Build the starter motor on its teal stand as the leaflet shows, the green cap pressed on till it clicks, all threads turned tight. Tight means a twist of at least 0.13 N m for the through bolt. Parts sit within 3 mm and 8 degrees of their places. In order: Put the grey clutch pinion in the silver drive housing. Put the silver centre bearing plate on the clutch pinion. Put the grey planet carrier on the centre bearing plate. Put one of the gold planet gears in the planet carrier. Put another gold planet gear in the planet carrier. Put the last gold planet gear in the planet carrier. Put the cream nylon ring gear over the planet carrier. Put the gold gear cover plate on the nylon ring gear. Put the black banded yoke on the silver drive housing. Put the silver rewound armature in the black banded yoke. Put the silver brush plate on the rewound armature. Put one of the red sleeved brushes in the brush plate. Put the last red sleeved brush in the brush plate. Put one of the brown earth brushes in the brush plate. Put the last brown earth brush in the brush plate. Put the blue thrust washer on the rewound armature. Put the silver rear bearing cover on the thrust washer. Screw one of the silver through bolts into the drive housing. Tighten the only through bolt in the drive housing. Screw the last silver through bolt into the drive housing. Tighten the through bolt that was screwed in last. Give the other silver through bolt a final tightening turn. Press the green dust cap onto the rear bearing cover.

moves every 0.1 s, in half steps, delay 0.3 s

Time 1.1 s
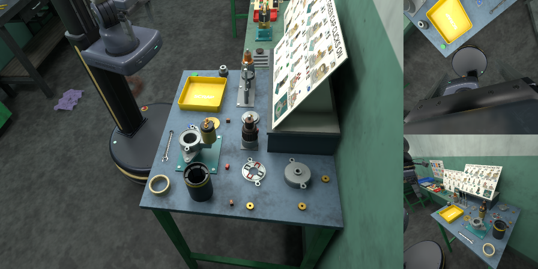C549 R440620475501600500449501414110e391535540

hold
B501497501
B502490505
B504481509
B506471514
B508463518
B510455522
B512449525
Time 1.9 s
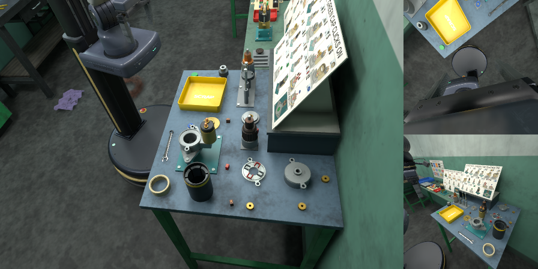C549 R439620471501600500451500413110e390535536

B514443528
B515438530
B515435532
B515433533
B516434533
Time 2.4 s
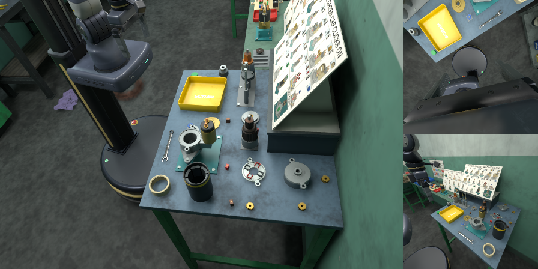C549 R438620450501600500459500409110e383535512

B515436532
B514438530
B514441528
B512447526
B510455523
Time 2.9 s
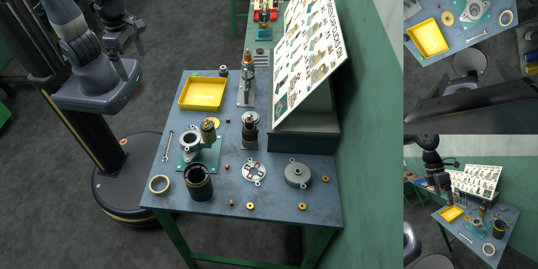C549 R440620423501600500471501404110e378535478

B508463518
B507470514
B505479510
B502489506
hold
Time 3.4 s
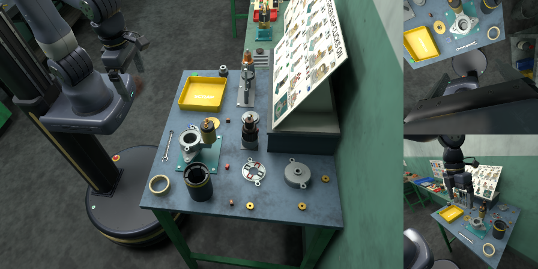C549 R443620403501600501479501402110e376535451

hold
hold
hold
hold
hold
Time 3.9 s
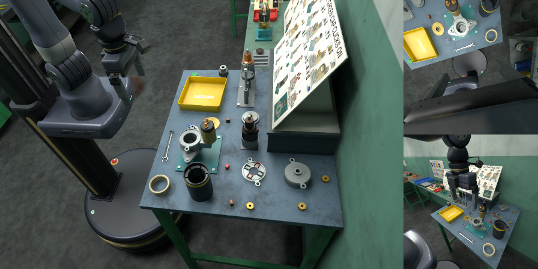C549 R444620400501600500480501402110e376535445

hold
R506504508500500500460
R513510521500500500460
R526522539500500500460
R537532554500500500460
R544538567500500500460
R550540575500500500463
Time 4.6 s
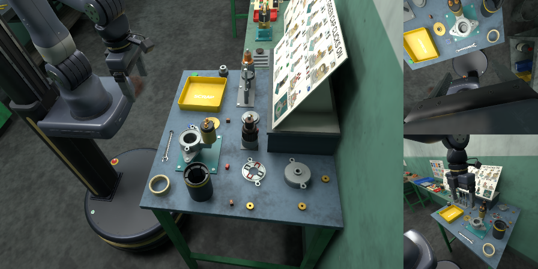C549 R446621403501600500480500402092e377535445

R551542580
R553542578
R553542578
R553542578
R553542578
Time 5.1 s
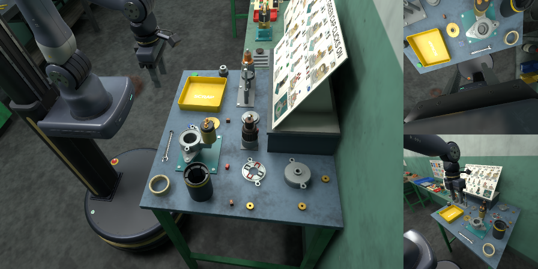C549 R459632423500600500480500402047e384535443

R553542578500498497500
R553542578
R553542581501500499500
R554542579
R553542578
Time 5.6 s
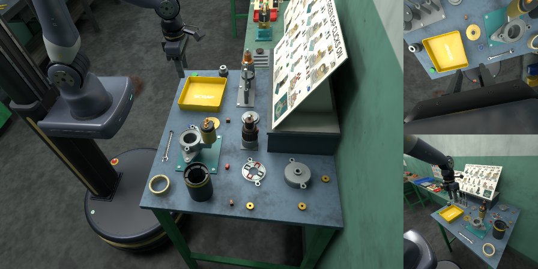C549 R473644445500600499481499402042e400538444

R553542578
R553542578
R553542578
R553542578
R553542578
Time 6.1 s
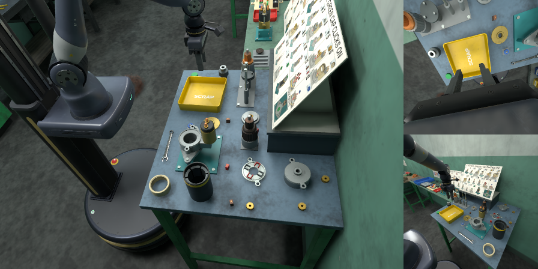C549 R487656467500600500481499402042e419546453

R551542577
R544546567
R535548550
R522540529
R509528511
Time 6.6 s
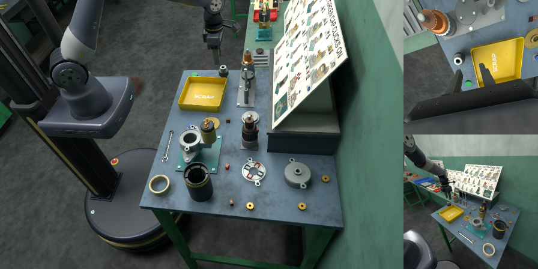C549 R501669489499600500481499402042e435559465

hold
R499502499
hold
hold
hold
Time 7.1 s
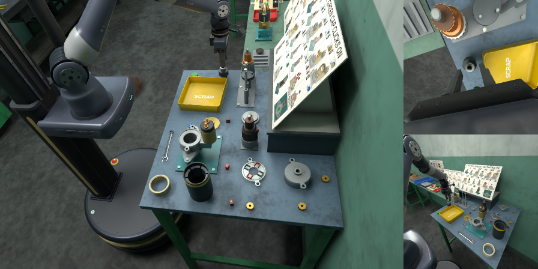C549 R505677495500600500481500402042e442567470

hold
R496496499
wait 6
R497504500
R496512502
R494524503500498500500
R494532506
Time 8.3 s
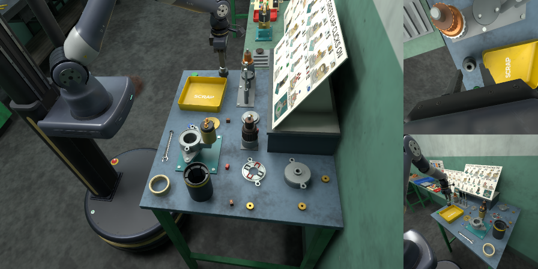C549 R505677495500600500481500402042e442567470

R496528504
R497518500
R497508497
hold
hold
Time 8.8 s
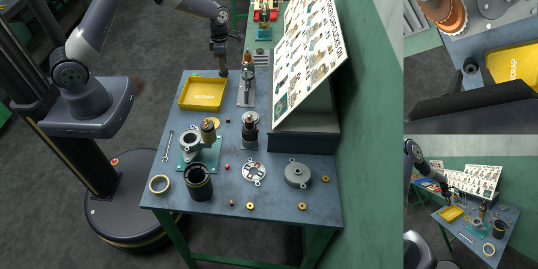C549 R504684496500600500482500402042e444570471

R499498499500500500481
R499500499
hold
R499498499
hold
hold
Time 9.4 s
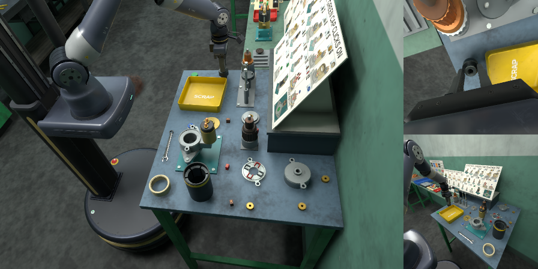C549 R504685496500600500481500402028e444571472

R499498499500500500494
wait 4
R499484499
R497468497
R496442493
R494426486
R486426462
R476440435
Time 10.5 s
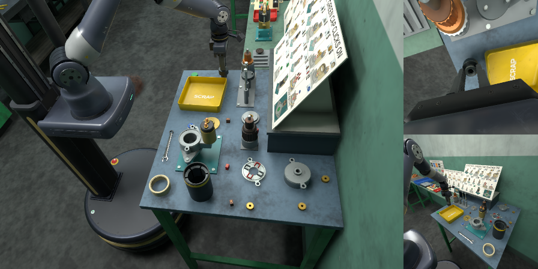C549 R504682496500600500482500402028e443569471

R468458414
R465472403
R464480399
R462482398
R462480395
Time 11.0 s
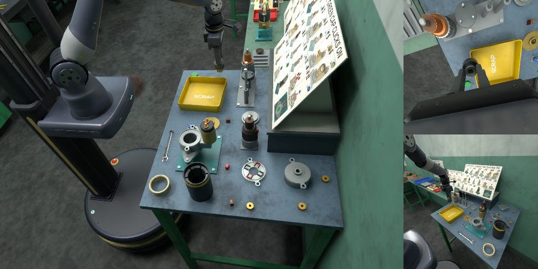C549 R500666483500600500482500402028e434557462

R462480395
R464482399
R465482397
R465480397
R464480396
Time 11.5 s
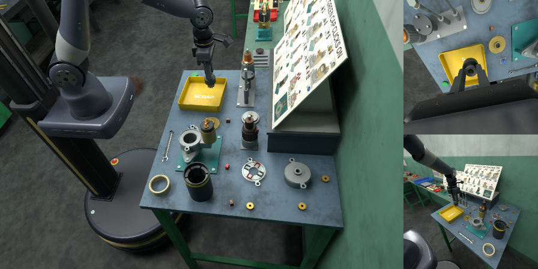C549 R491661455500600500482500402028e425549449

R462482398
R464486399
R464488399
R464492399
R468498406
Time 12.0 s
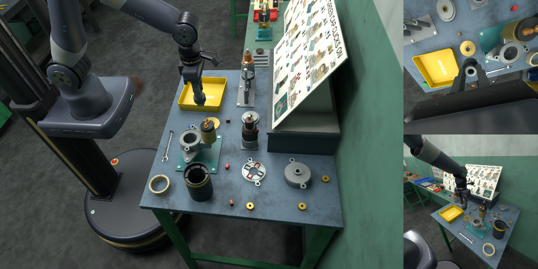C549 R481656427500600500482500402028e416544438

R473506416
R482514447
R491520475
R497512492
hold
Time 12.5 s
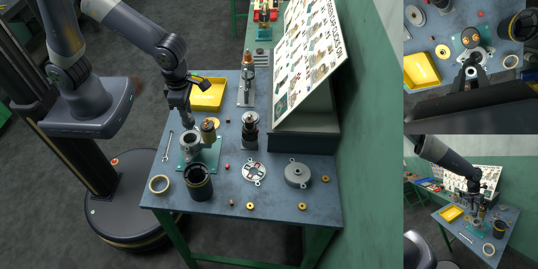C549 R473656401500600500481500402028e412544428

R500498500
hold
hold
hold
R499498501
hold
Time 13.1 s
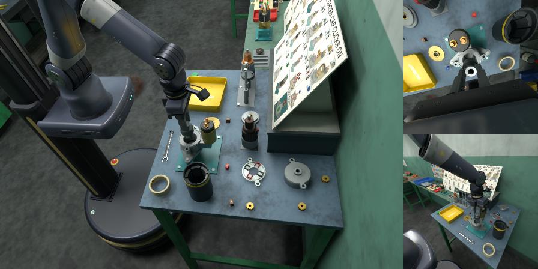C549 R472659397500600499481500402028e414545426

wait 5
R500508503501500501500
R502516504
R500520503
R499520501
R500530500
R500542500
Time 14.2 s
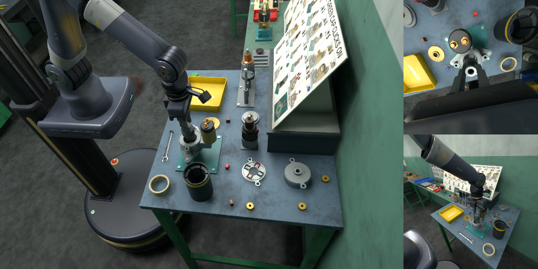C549 R472661398500600500481500402028e415546426

R497546500
R497540500
R497530500
R500518500
hold
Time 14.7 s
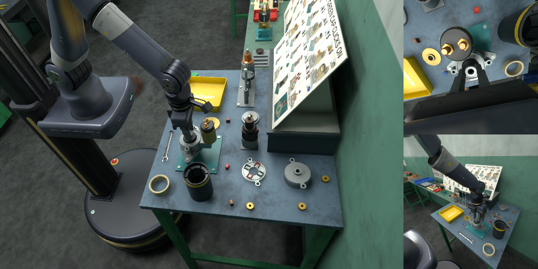C549 R472672398499600500481500402028e421549423

hold
R497496500
hold
hold
hold
R499500501501500499510
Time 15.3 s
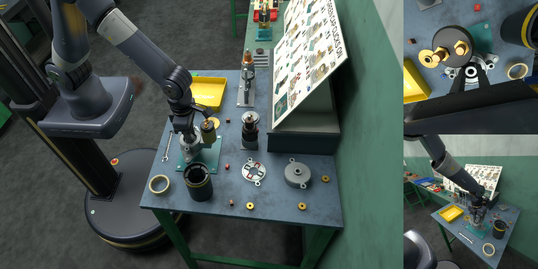C549 R472676398500600500481500402028e424552422

R499500501501500499509
R497498500500500500500
R499498499
hold
hold
hold
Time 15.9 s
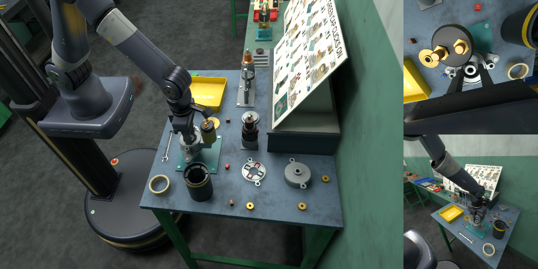C549 R472676398500600500481500402037e424551421

R499486501
R499470501
R499442499
R499420499
R501406501
R510410507
